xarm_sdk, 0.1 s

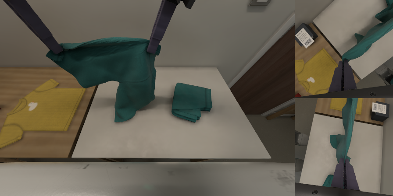R 432 -13 1137, 7 31 -95, 100 -1 7, 3. L 430 264 1137, 11 0 -99, -52 -85 -5, 3. Base. Head 0 54. Camera 143 0 1291, 58 0 -81, 0 -100 0
right.set_servo_cartesian([432.3, -13.3, 1136.8, 175.8, -17.8, 90.8])
right.set_gripper_position(20)
left.set_servo_cartesian([430.2, 263.9, 1137.0, -176.9, -5.2, -31.9])
left.set_gripper_position(18)
base.move(0.0, 0.0, 0.0)
head.move(0.1, 54.4)

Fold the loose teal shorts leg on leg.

right.set_servo_cartesian([433.4, -14.0, 1130.9, 177.9, -16.7, 85.7])
right.set_gripper_position(2)
left.set_servo_cartesian([432.3, 264.8, 1137.0, -176.8, -4.5, -31.9])
left.set_gripper_position(3)
base.move(-0.3, 0.0, 0.0)
